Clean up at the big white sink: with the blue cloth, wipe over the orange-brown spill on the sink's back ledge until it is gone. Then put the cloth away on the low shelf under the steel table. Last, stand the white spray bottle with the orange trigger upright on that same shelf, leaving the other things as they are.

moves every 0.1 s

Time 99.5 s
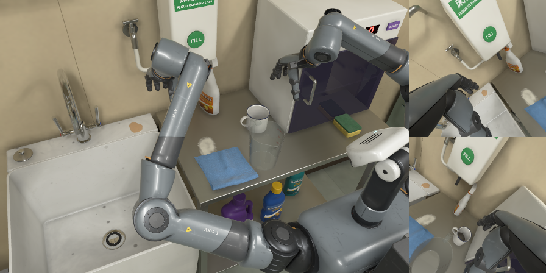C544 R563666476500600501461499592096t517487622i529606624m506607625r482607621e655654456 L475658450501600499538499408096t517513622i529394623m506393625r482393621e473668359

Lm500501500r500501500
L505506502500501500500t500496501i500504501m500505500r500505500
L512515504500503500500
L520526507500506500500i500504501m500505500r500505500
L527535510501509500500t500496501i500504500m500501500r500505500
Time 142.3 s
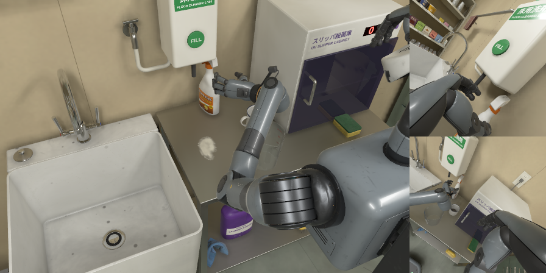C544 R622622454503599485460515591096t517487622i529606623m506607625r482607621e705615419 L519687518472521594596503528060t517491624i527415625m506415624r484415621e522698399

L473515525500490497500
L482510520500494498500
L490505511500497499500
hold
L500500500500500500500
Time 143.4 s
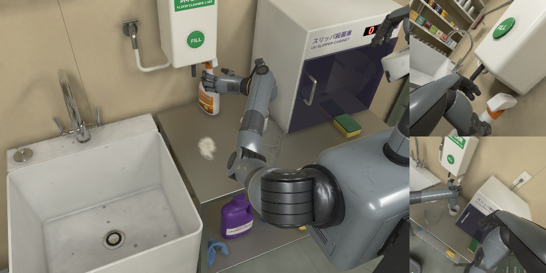C544 R622622454503599485460515591096t517487622i529606623m506607625r482607621e705615419 L510691530460521589591500541060t517491624i527415625m506415624r484415621e529686412

L492505524e509462526
L491504519500499500500e510462522
L493502511e509474514
Le504489505
hold
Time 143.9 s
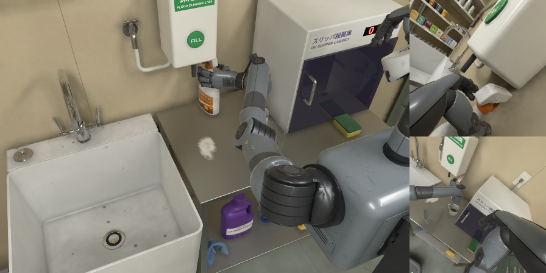C544 R622622454503599485460515590096t517487622i529606623m506607625r482607621e705615419 L507693539459521589591500542060t517491624i527415625m506415624r484415621e534670421

hold
hold
hold
L500500501t500495500i500504500m500504500r500504500
L501500501t500494500i500505500m500505500r500505500
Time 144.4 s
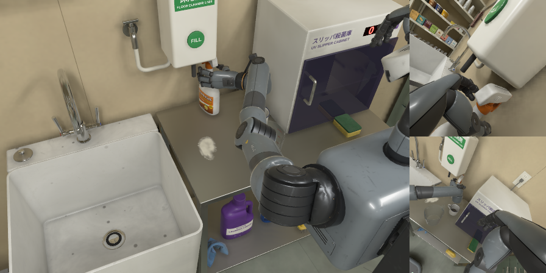C544 R622622454503599485460515590096t517487622i529606623m506607625r482607621e705615419 L506693539459522588591500542059t517491624i527416625m506416624r484416621e534670422

Li500505500m500505500r500505500
Lt500496500i500505500m500505500r500505500
Lt500497500i500505500m500505500r500505500
Lt500496500i500505500m500505500r500505500
Lt500496500i500505500m500505500r500505500
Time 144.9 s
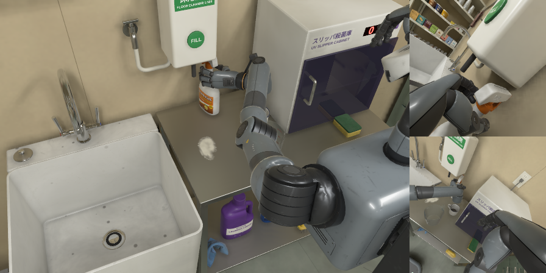C544 R622622454503599485460515590096t517487622i529606623m506607625r482607621e705615419 L507693539459522588591500542042t517483624i526425625m506425625r485425621e534670422

Lt500496500i500505500m500505500r500505500
Lt500496500i500505500m500505500r500505500
Lt500496500i500505500m500505500r500505500
Lt500495500i500505500m500505500r500505500
Lt500495500i500501500m500505500r500505500
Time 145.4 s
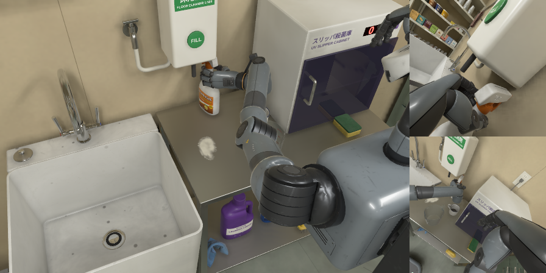C544 R622622454503599485460515590096t517487622i529606623m506607625r482607621e705615419 L507693539459522588591500542029t517477624i525431625m506432625r486432621e534670422

Lt500495500i500499500m500505500r500504500
Lt500498500i500502500m500501500r500505500
L501499500t501487496i499508498m500503498r500502500
L501497500t502476492i499514496m500506497r500503499
L501496499t503470489i499516495m500509496r500505498
L501494498
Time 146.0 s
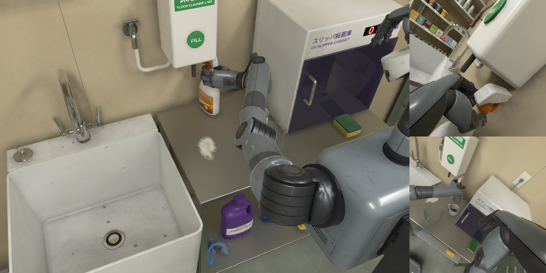C544 R622622455503599485460515590096t517487622i529606623m506607625r482607621e705615419 L507693539459522588591500542024t516473623i525433624m506434624r486434621e534670421

L501494498i499517495m500510497
hold
Lt505472490m500509497r500504499
hold
L501496499
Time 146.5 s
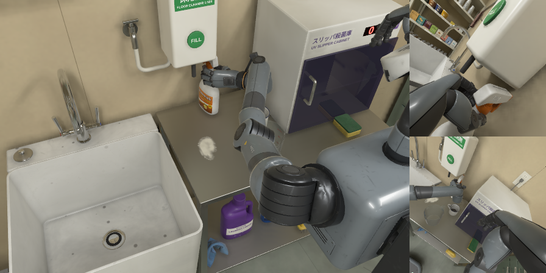C544 R622622455503599485460515590096t517487622i529606623m506607625r482607621e705615419 L507692539459522588591500542023t515473623i525433625m506434625r486435621e533671421

L503495498501501500500
L506493495501503500500e487511494
L511492491500505500500
L517490486500507500500
L523487482501509500500t506471490
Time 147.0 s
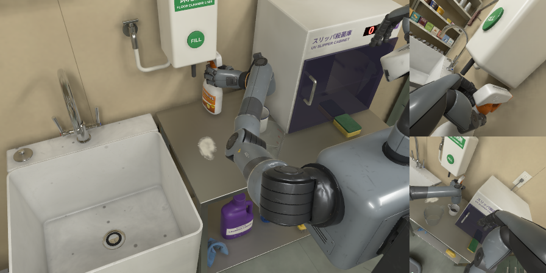C544 R622622455503599485460515590096t517487622i529606623m506607625r482607621e705615419 L512690536465522591593499536023t515473623i525433625m506434625r486435621e527679416

L528482478501510500500
L528472478501509500500
L523461481501507501500e486506491
L515452486e489495500
L509449491501501500500e494488507
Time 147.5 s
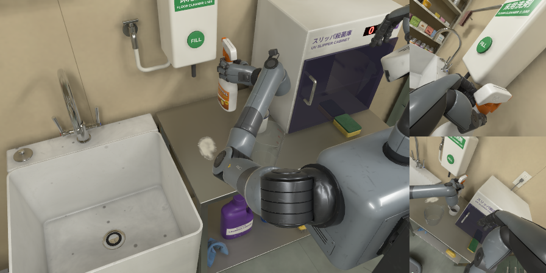C544 R622622455503599485460515590096t517487622i529606623m506607625r482607621e705615419 L524675526477522595597500523023t516474623i525433625m506434624r486436620e519686409

L505447495e498484511
L504446496501499500500t507471490e500482512
L505448492e500483511
L509450486500501500500e498485508
L514455479500503500500e496490504
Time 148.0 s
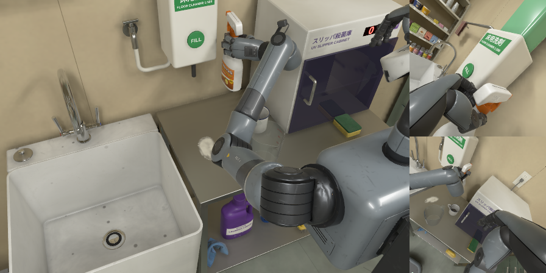C544 R622622455503599485460515590096t517487622i529606623m506607625r482607621e705615419 L527649522478522595597500523023t517474623i525433625m506435624r486436620e518677415

L519461473501505500500e495495500
L522469468501507500500e494500497
L525475464501508500500e494503496
L527481462500509500500e495506495
L528485461500510500500e496507495
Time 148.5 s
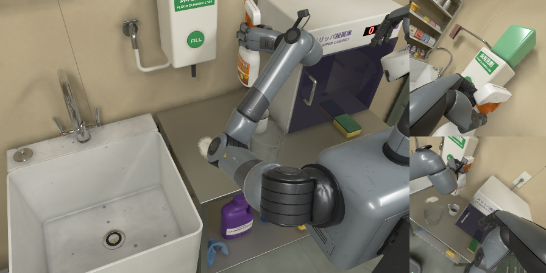C544 R622622455503599485460515590096t517487622i529606623m506607625r482607621e705615419 L539633505490522597599500510023t517474623i525433625m506435624r486436620e515677413

L529490461501510500500e497507494
L531494462501510500500e502510494
L533497464500511500500e512518493
L535502466500512500500e517522492
L536506468500512500500e521525490
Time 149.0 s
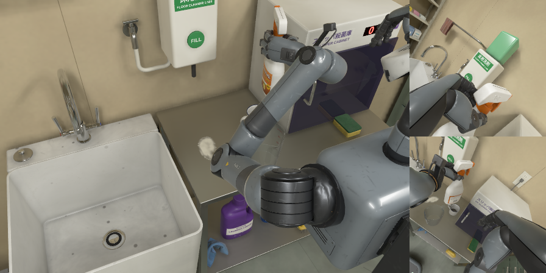C544 R622622455503599485460515590096t517487622i529606623m506607625r482607621e705615419 L557631486510522597599500490023t517474623i525433625m506435624r486437620e519685410

L537510471500512499500
L538514475500512499500
L539517479501512500500
L539521482501511500500
L539524485500511500500
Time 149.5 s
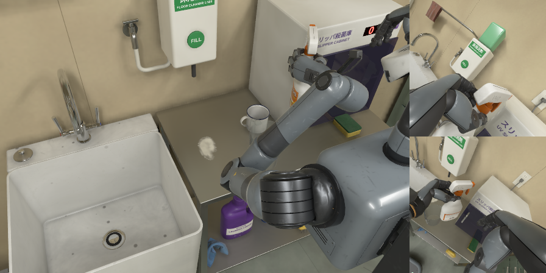C544 R622622455503599485460515590096t517487622i529606623m506607625r482607621e705615419 L576639474529521593596500471023t517474623i525433625m506435624r486437620e525693405

L538526488500512500500
L537527491500511500500e500509491
L536529493500511500500e499507492
L536530494500511500500e499508491
L536531494500511499500e500508491
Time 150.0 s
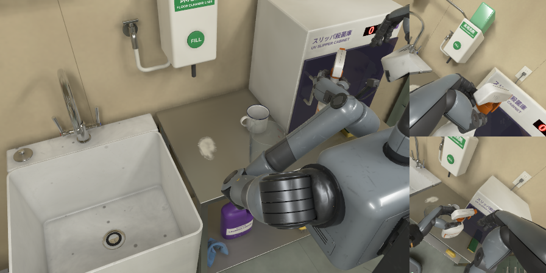C544 R622622455503599485460515590096t517487622i529606623m506607625r482607621e705615419 L599656468549521585587500450023t517474623i525433625m506435624r486437620e525698400

L535530493500511499500e500506493
L535530493500512500500
L535530494500512500500
L535531494500512500500
L534530493500512500500
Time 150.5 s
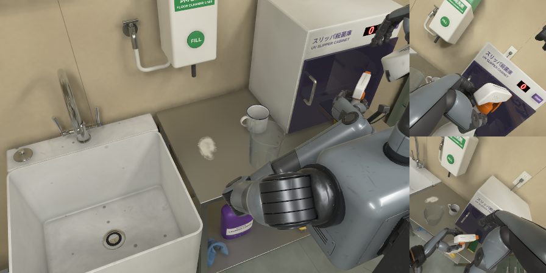C544 R622622455503599485460515590096t517487622i529606623m506607625r482607621e705615419 L619673465565521573574500433023t517474623i525433625m506435624r486437620e526701396

L534530493500512500500
L535530493500513500500
L535530493500513500500
L534530493500513500500e504498503
L529526494500512500500e503498504
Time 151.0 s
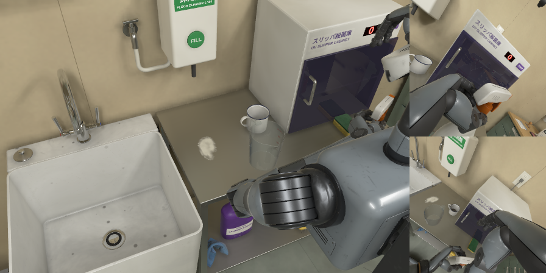C544 R622622455503599485460515590096t517487622i529606623m506607625r482607621e705615419 L637689461579521557559500419023t517474623i525433625m506435624r486437620e529702396

L522519495500510500500e503499503
L513510496500506499500e502499502
L504502498
hold
hold
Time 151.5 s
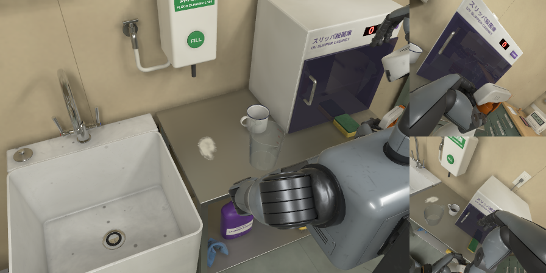C544 R623622455503599485460515590096t517487622i529606623m506607625r482607621e705615419 L645697459585521548549500413023t517474623i525433625m506435624r486437620e530702397

L500497499500500500500
L500498499
hold
L499497499
hold
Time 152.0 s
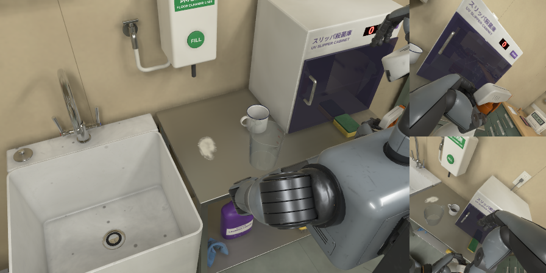C544 R623622455503599485460515590096t517487622i529606623m506607625r482607621e705615419 L645697459585521548549500413023t517474623i525433625m506435624r486437620e530702397

hold
hold
R499501499 L500500499
R499504499e500505501 L500503499e500505500
R500509499e500510501 L500507499e500510501
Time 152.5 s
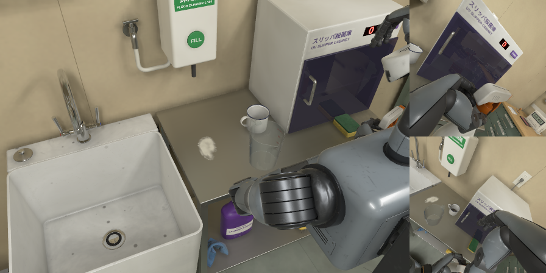C544 R622623455503599485460515590096t517487622i529606623m506607625r482607621e705616419 L645698459585521548549500413023t517474623i525433625m506435624r486437620e530702397

R500513499e500515501 L499512499e500514501
R499517499e500518500 L499515499e500518500
R499521499e500520499 L499520499e500521499
R500525499e501522497 L500523499e500522499
R500525499e502522496 L500524499e500522499
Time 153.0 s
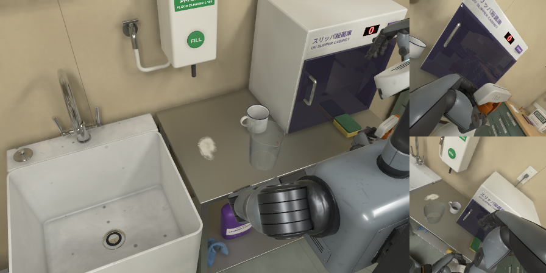C544 R622633455503599485460515590096t517487622i529606623m506607625r482607621e705625418 L645708459585521548549500413023t517474623i525433625m506435624r486437620e530712396

R500522499e500521499 L500521499e500521500
R499520499e500521501 L499519499e500521500
R499520499e500521501 L499519499e500521500
R499521499e500521500 L499519499e500521500
R500521499e500521499 L500519499e500521500
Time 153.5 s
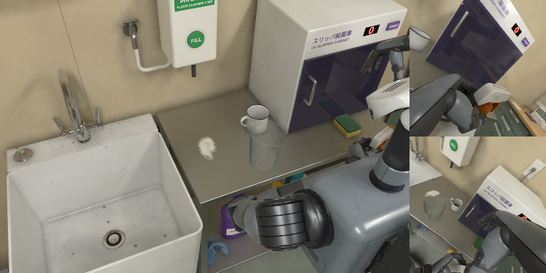C544 R622645455503599485460515590096t517487622i529606623m506607625r482607621e705637418 L645720459585521548549500413023t517474623i525433625m506435624r486437620e530724396

R500520499e500521500 L500518499e500521500
R500520499e500521500 L500519499e500521500
R499520499e500521501 L499519500e500521500
R499521499e500521500 L499520500e500521500
R499520499e500521500 L499518499e500520501
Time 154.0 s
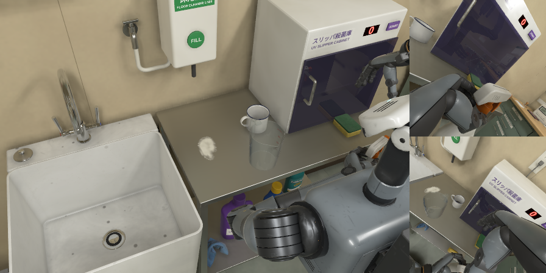C544 R622657455503599485460515590096t517487622i529606623m506607625r482607621e705648418 L645732459585521548549500413023t517474623i525433625m506435624r486437620e530735396

R500520499e500521500 L500519499e500521500
R500521499e500521500 L500519499e500521500
R500520499e500521500 L499518499e500521500
R499519499e500520501 L499518499e500520501
R499519499e500520501 L499518499e500520500
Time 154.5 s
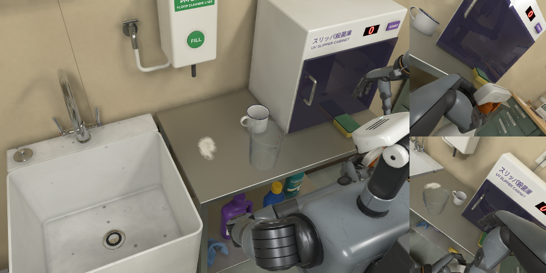C544 R622668455503599485460515590096t517487622i529606623m506607625r482607621e705660418 L645743459585521548549500413023t517474623i525433625m506435624r486437620e530746396

R499519499e500520500 L500518499e500520500
R500520499e500520500 L500519499e500520500
R500520499e500520500 L500519499e500520500
R500519499e500520500 L499518500e500520500
R499519499e500520500 L499517500e500520500
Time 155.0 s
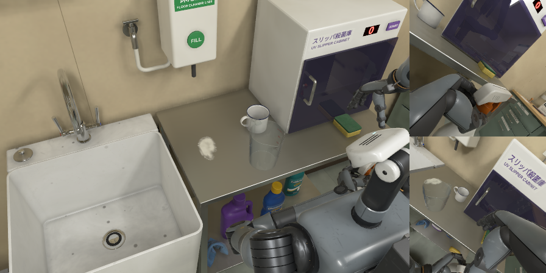C544 R622679454503599485460515590096t517487622i529606623m506607625r482607621e705670418 L645754459585521548549500413023t517474623i525433625m506435624r486437620e530757396

R499519499e500520500 L499517499e500520501
R500517499e499520502 L500516499e500520501
R500513500e498519505 L500512499e500518502
R499508500e499512503 L500506499e500512501
R499504499e499505501 L499502499e500505500
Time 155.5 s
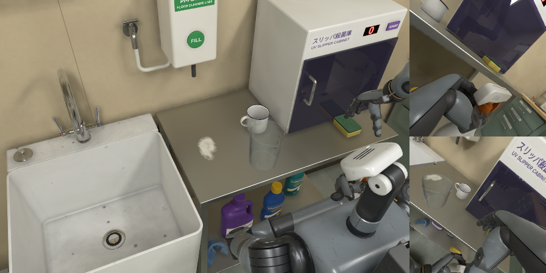C544 R622687455503599485460515590096t517487622i529606623m506607625r482607621e705680419 L645762459585521547549500413023t517474623i525433625m506435624r486437620e530767397

hold
hold
hold
L494510501500497500500i499518494m500509496r499501500
L488522503500495500500
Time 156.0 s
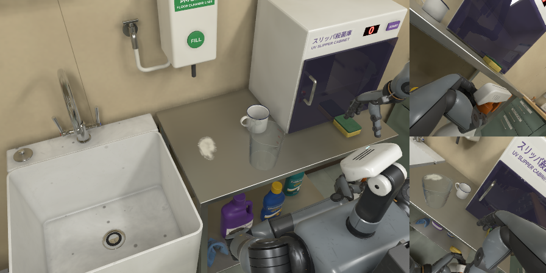C544 R622687455503599485460515590096t517487622i529606623m506607625r482607621e705680419 L644764459585521549550500413023t517474623i525433625m506435624r486437620e530768396

L482533504500492501500
L478539504501490501500
L475543505500490501500
L474542505500490501500e496508485
L473541505500490501500e496507487
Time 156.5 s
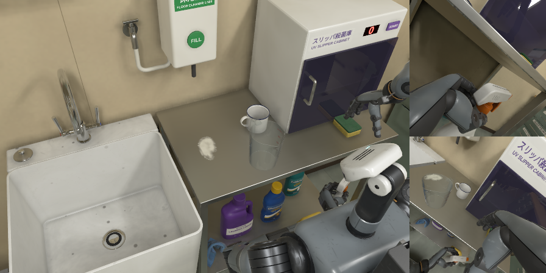C544 R622687454503599485460515590096t517487622i529606623m506607625r482607621e705680419 L632785463575523562564501423023t517474623i525433625m506435624r486437620e528773387

L471540505500491501500e496507486
L470539505500491501500e496506486
L468538506500491501500e497504488
L467537506500492501500e496504490
L466535506500493500500e495503491
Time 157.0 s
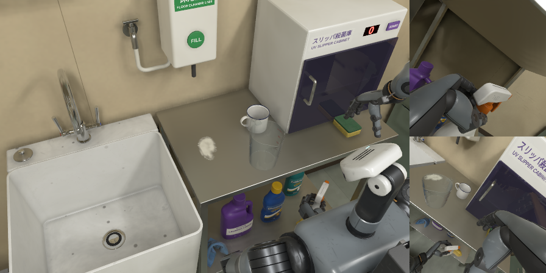C544 R622687454503599485460515590096t517487622i529606623m506607625r482607621e705680419 L616807467563524574575502434023t517474623i525433625m506435624r486437620e526776380

L464533506500493500500e494502492
L461532506500493501500e493501493
L459529505500494501500e491500494
L458527505500496500500
L458527506500496500500
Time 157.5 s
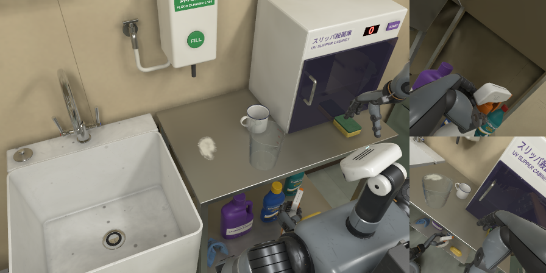C544 R622687455503599485460515590096t517487622i529606623m506607625r482607621e705680419 L595824471555524580582503443023t517474623i525433625m506435624r486437620e521776376

L458528506500496500500
L460529506500496500500
L461530506500496500500e500500503
L466532506500497500500e507500506
L471533505500497500500e514502506
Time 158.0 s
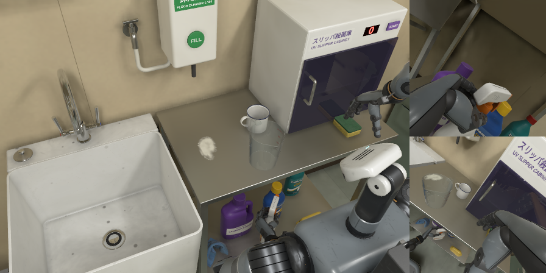C544 R622687455503599485460515590096t517487622i529606623m506607625r482607621e705680419 L573841475550524583586503448023t517474623i525433625m506435624r486437620e521776376

L481528503
L489521502
L495516502
L497513501
L499507500
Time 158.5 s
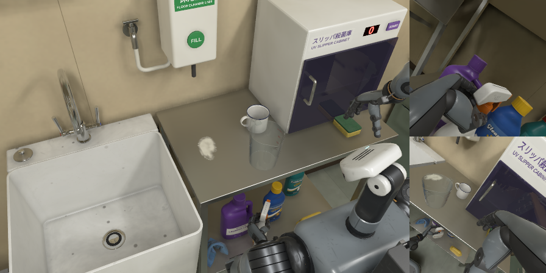C544 R622687454503599485460515590096t517487622i529606623m506607625r482607621e705680419 L567853476548524584586503450023t518474623i525433625m506435624r486437620e531777380

hold
hold
hold
L499504498t502485496i499509497m500504498
Lt499500500i500501500m500500501r500499500
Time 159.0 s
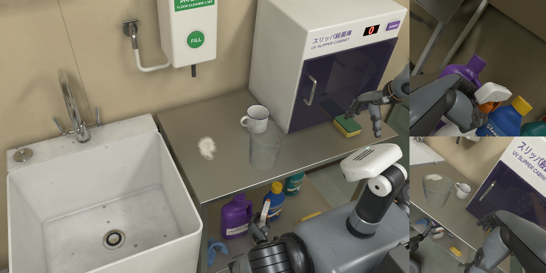C544 R622687454503599485460515590096t517487622i529606623m506607625r482607621e705680419 L568853477548524584586503450024t519474624i525432625m506435624r486437620e532777380

Lt500501500i500499500m500499500
Lt500501500i500499500m500498500r500498500
Lt500501500i500498500m500498500r500497500
Lt500502500i500497500m500497500r500497500
Lt499508499i501492500m500492500r499490500
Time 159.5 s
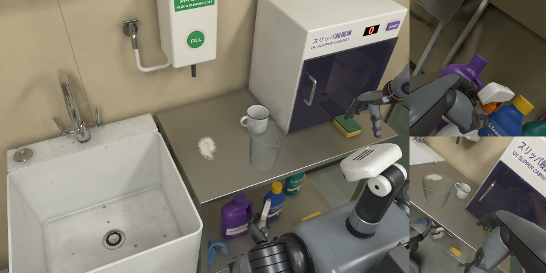C544 R622687454503599485460515590096t517487622i529606623m506607625r482607621e705680419 L567854476548524584586503450031t519478624i526429625m506432624r486433621e532777380

Lt498510499i501492500m500490500r499489500
Lt498507500
Lt499502500
Lr500498500
Lm500499500
L497499496t500504500i500495500m500495500r500495500
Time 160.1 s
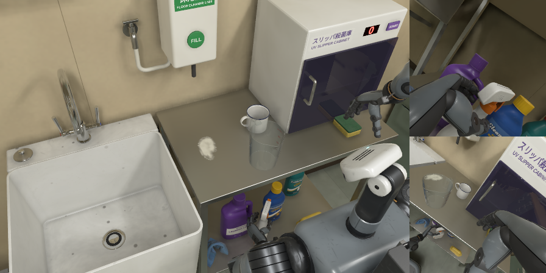C544 R622687454503599485460515590096t517487622i529606623m506607625r482607621e705680419 L567854476548524584586503450046t517485623i526422625m506422624r485422621e532777380

L493497488t500506500i501494500m500494500r499494500
L490495481m500495500
L489494478e472499485
L489494475500501500500
L488494471
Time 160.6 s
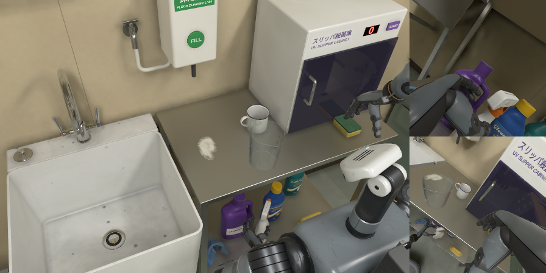C544 R622687454503599485460515590096t517487622i529606623m506607625r482607621e705680419 L562852466548525584586503450058t517491623i527416625m506416624r484416621e519777372

L487494465501502500500
L486494459501504500500
L488497455500505500500e473491476
L491500455500505500500e478491479
L495501461501505500500e485494483
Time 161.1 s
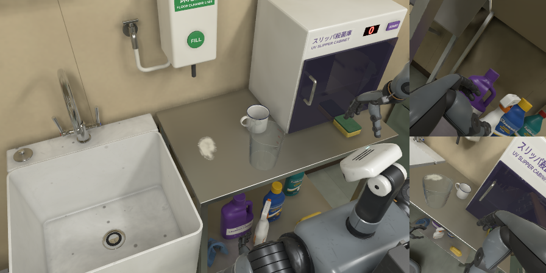C544 R622687454503599485460515590096t517487622i529606623m506607625r482607621e705680419 L556850444553526581583503444058t517491623i527416625m506416624r484416621e505773359

L498502471501504499500
L499502483501503499500
L500501493
hold
hold
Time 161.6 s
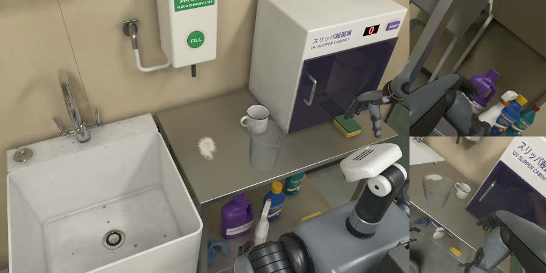C544 R622687454503599485460515590096t517487622i529606623m506607625r482607621e705680419 L556851436557524579581503441058t517491623i527416625m506416624r484416621e502773355

hold
hold
hold
L499501501
hold
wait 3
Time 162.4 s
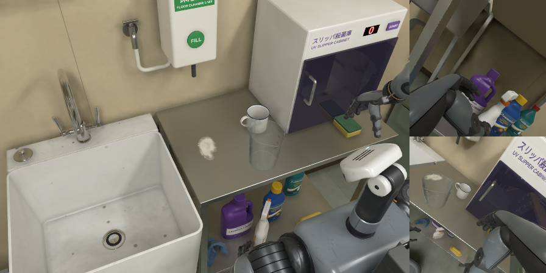C544 R622687454503599485460515590096t517487622i529606623m506607625r482607621e705680419 L555851436557524579580503441058t517491623i527416625m506416624r484416621e503773356

hold
hold
hold
hold
hold
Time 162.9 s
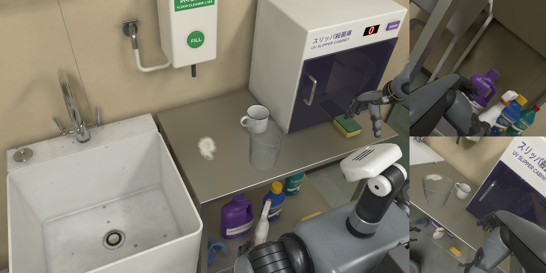C544 R622687454503599485460515590096t517487622i529606623m506607625r482607621e705680419 L555851436557524579581503441058t517491623i527416625m506416624r484416621e503773356

done
